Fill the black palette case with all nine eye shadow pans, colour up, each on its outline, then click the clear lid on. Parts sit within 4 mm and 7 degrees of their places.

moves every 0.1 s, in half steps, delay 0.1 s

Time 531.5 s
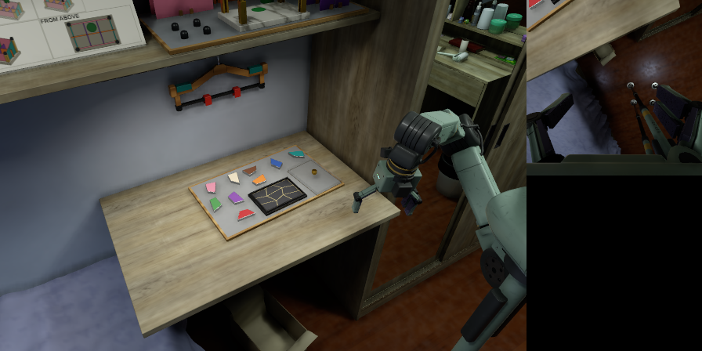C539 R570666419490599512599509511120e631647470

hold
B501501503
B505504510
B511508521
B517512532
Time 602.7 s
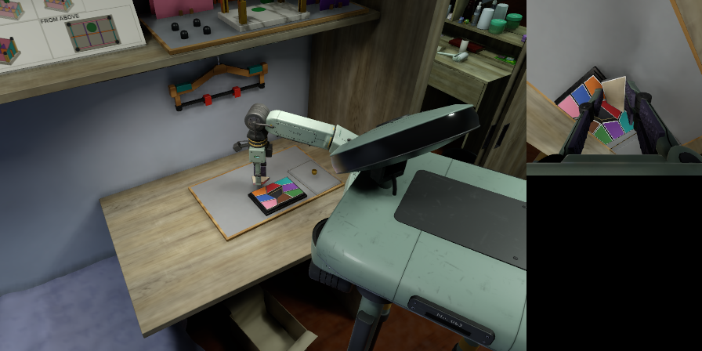C539 R495716512500600501503499600035e576673481

R560500463498412499500e559500470
R556502466498420499500e554502470
R539512477498444499500e539492473
R520520488498470499500e522494484
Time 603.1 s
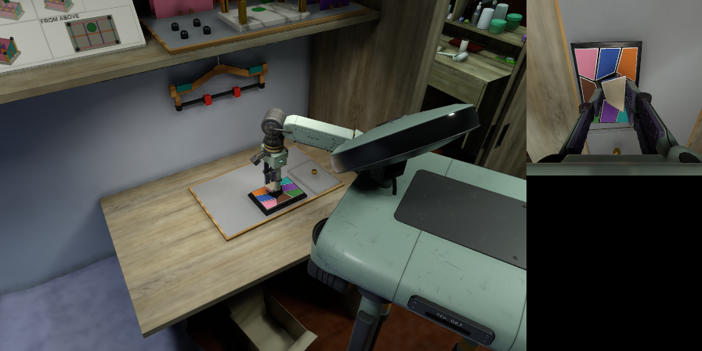C539 R507717505500600500445499583035e589673474

R507516495500486500500
R503508499500496500500
hold
hold
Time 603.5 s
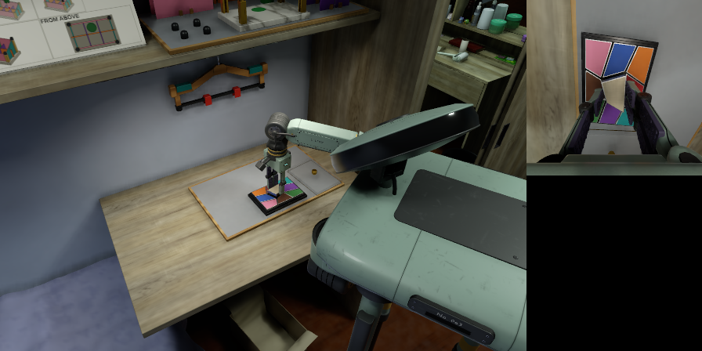C539 R509719504500600500437500578035e592672472

R498500499
R498504499500498500500
R500508500
R500510500
R500510500
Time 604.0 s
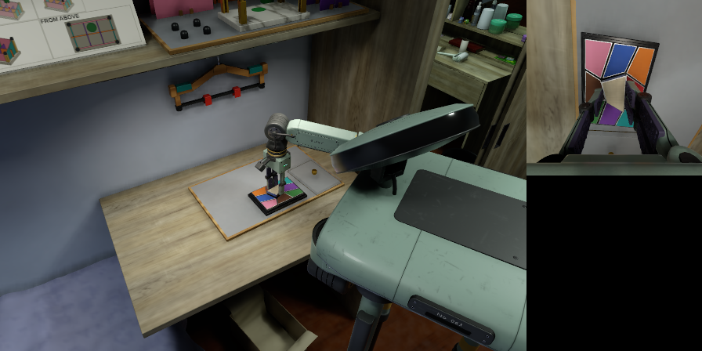C539 R509720503500600500437500577035e592673472

R500510500
R500506500
hold
R500500500
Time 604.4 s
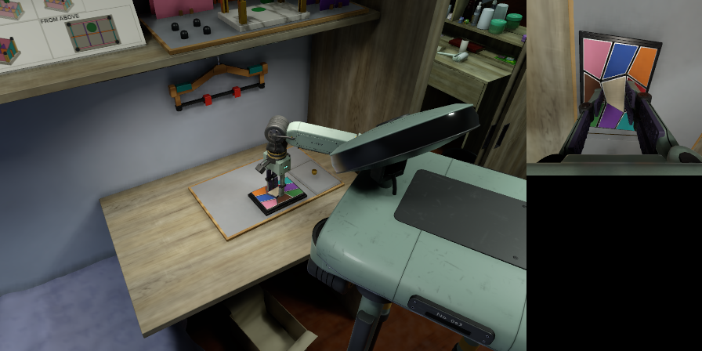C539 R509722503500600500437500578035e592674472

hold
hold
R500500500500500500510
R500500500500500500507
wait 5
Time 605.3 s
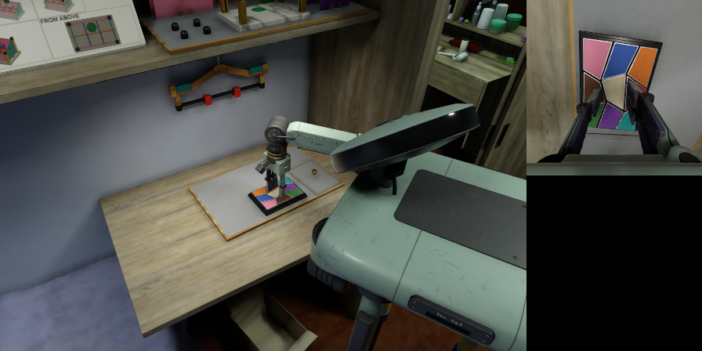C539 R509722503500600500437500578042e593674472

hold
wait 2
R500478500
R504456502502506501500
R518452509506532501500
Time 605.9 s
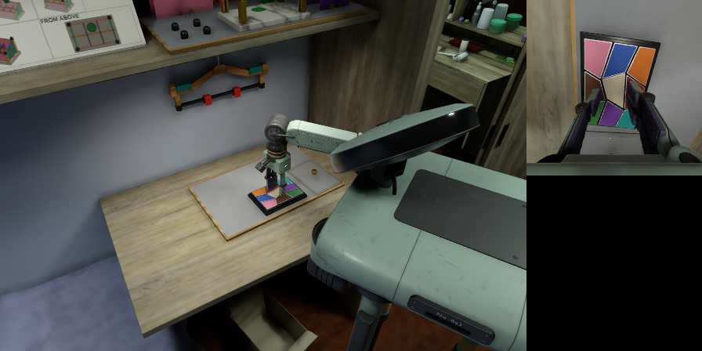C539 R509719504500600500437500578042e592673472

R533466519511558501500
R543480527512574502500
R546492528515580506497
R548498529516586508500
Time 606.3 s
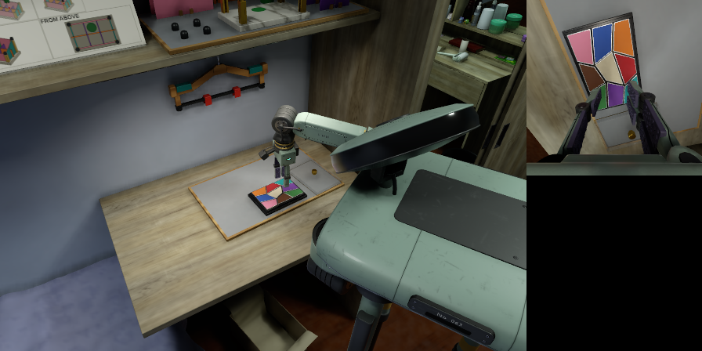C539 R516713508500600508476492597042e596666467

R546498528515584510497
R547496531516584513500e533506472
R546496528516584517500e533520475
R548498529517584520500e534512468
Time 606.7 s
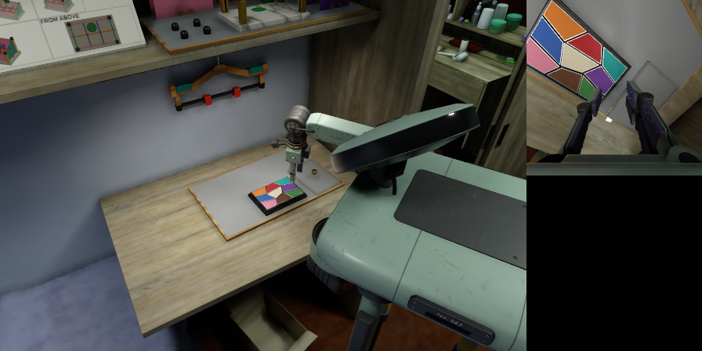C539 R526712514500598520538482591039e603664459

R548498529517582520500
R548498529516582522500
R544498528515576523500
R527498518510548516500e517518489
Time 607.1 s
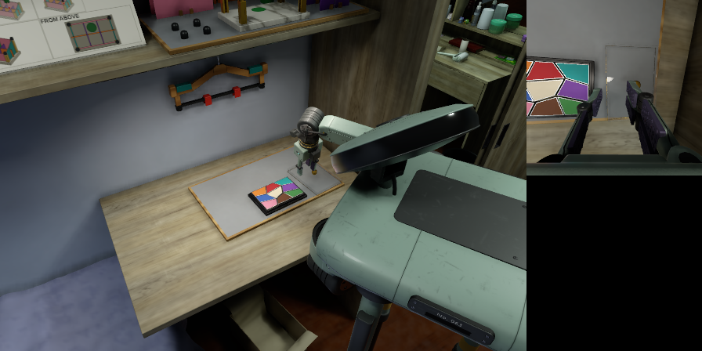C539 R536712520500595531585484549039e610665452

Re508538511
R500502500500502500500e503546520
R509500505503514504500e506538510
R526498516508542515500e513524493
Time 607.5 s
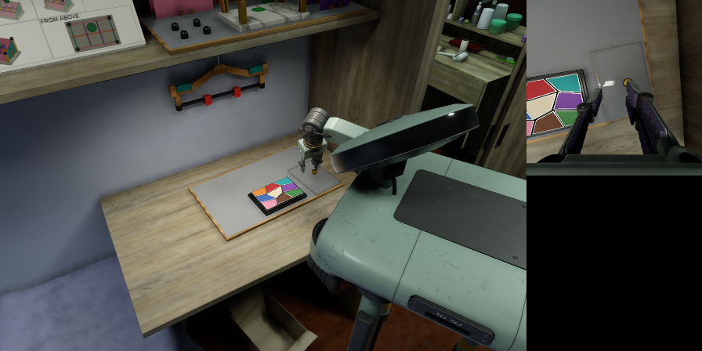C539 R539712522500594534593487535039e612671452

R534498522511556522500
R529500517510548519500
R517500511507530513500
hold
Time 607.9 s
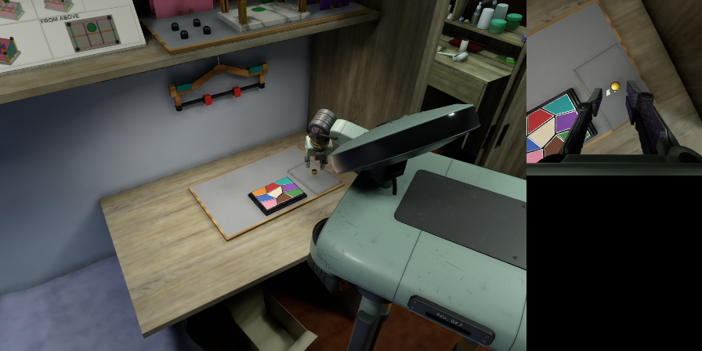C539 R544711526501592540600499501039e615675450

hold
R500500500500500500500
hold
R501508503
R498522508
R498534512
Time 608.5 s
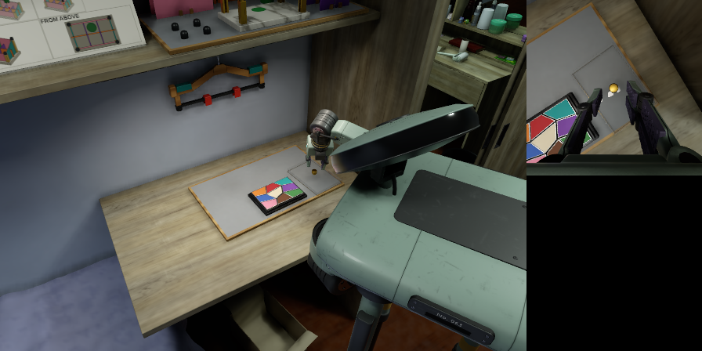C539 R545712526500591541600500498039e616676449

R499538515
R500534513
R499528511
R501518507
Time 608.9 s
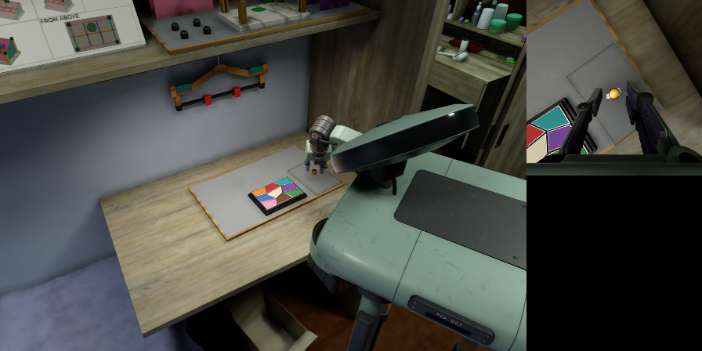C539 R545719529500591540600500498039e616679451

hold
hold
R500500500500500500473
hold
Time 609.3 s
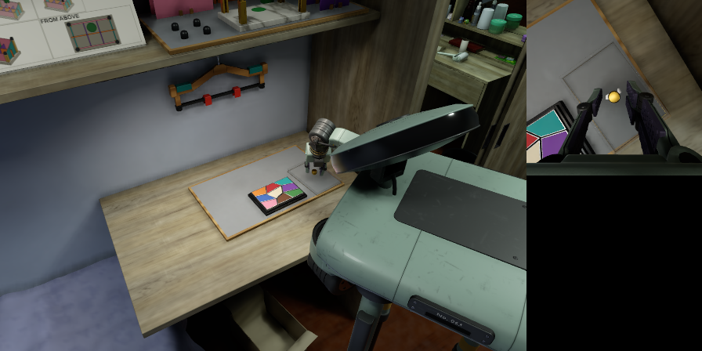C539 R545722530500591541600500498039e616680451

hold
hold
hold
hold
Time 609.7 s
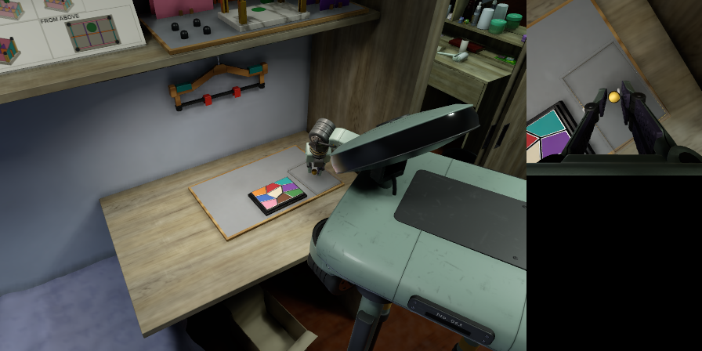C539 R545722530500591540600500498019e616680451

hold
hold
R500498500500500500490
hold
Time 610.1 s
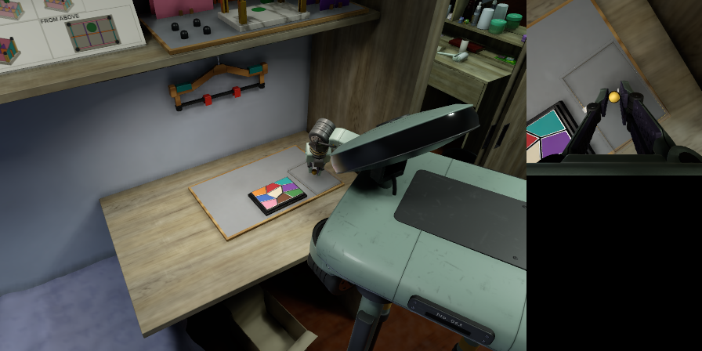C539 R545722530500591540600500498019e616680451

hold
R500500500
hold
hold
hold
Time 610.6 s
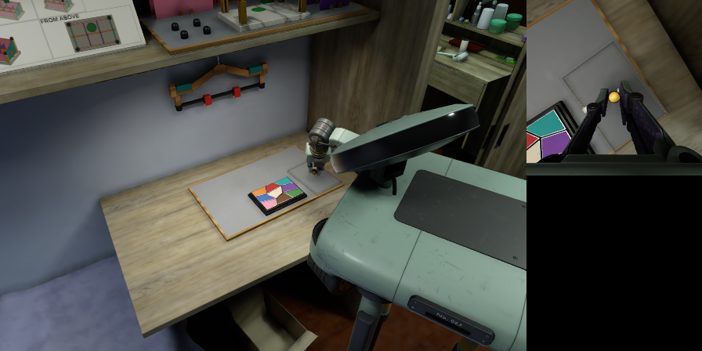C539 R545722530500591540600500498018e616680451

R500478500
R498458499500498500500
R488448492496488498500
R477452484493474496500
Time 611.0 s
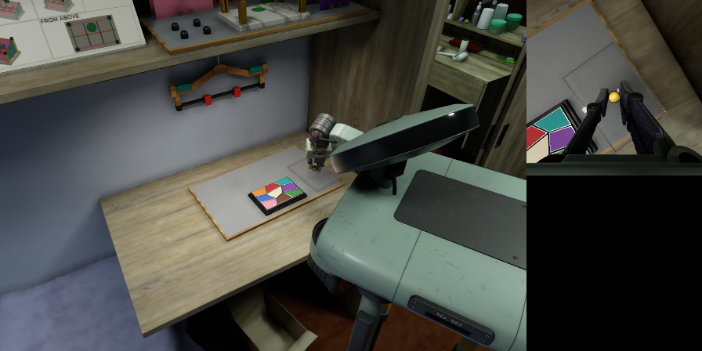C539 R545716530500592540600500500018e615678451

R461468471491452495500
R449490460489434494500
R438500454488426496500
R436502453489424499500
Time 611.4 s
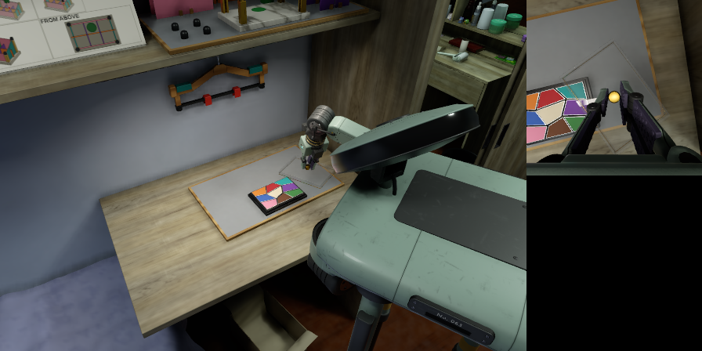C539 R535711523489594531592498538018e613677453

R438502454493422501500
R437502452495420504500
R438500454500422509500
R438502454503424511500
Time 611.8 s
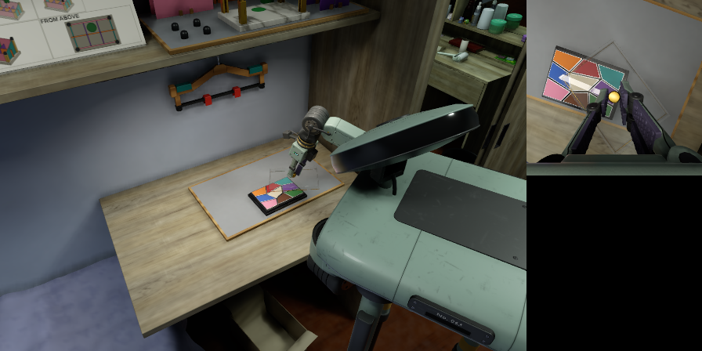C539 R522711513474595516557501582018e611683458

R445504458505430512500
R451506463505440512500
R469514477504462509500
R484522487502482505500
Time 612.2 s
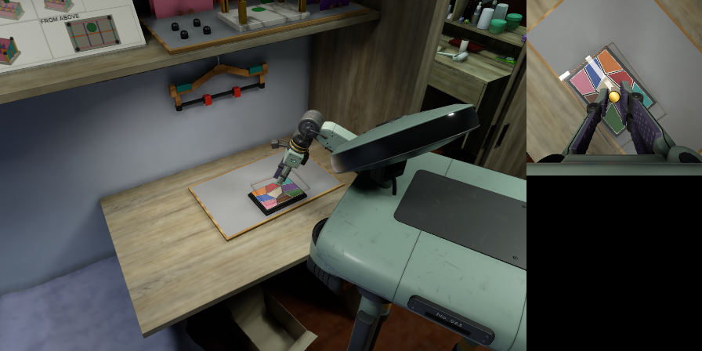C539 R511712505461592504513501599018e608692463

R496518495
R500506500500498500500
hold
hold
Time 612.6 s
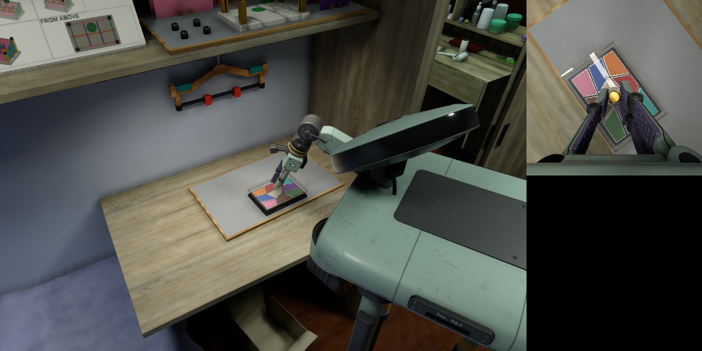C539 R509715504460591503507500600018e607696464

R500502500
R500504500
R500506500
R502508501
R502510501
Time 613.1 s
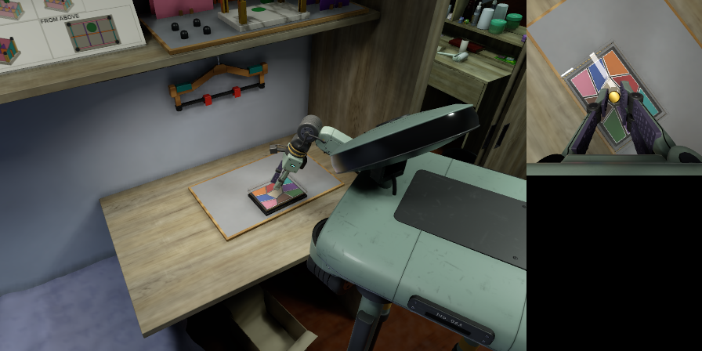C539 R509716504460592503507500600018e607696464

R500512500
R498510499
R500508500
hold
